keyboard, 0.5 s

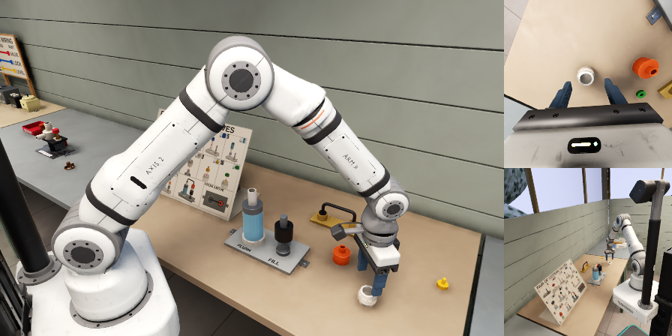R 249 601 566, 0 100 4, -16 -3 99, 63. Base. Camera 679, -1 48 88, 100 3 0

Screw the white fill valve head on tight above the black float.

> d3 f9 s3 k1 q5
